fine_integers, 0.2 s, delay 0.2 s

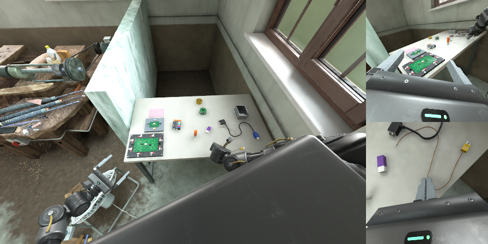R 375 -416 30, 37 -53 -76, -82 -57 0, 1. L 461 172 159, 51 -86 -7, -81 -45 -38, 110. Base. Camera 117 -31 851, 54 -24 -81, -40 -91 0
37474,-41615,2953,23761,-12512,8683,126,46136,17163,15881,15301,-13289,17897,11000,0,0,0

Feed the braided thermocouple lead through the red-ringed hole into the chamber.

40263,-36016,2971,23136,-13336,8392,506,46130,17212,15868,15293,-13282,17901,11000,7,-1,0
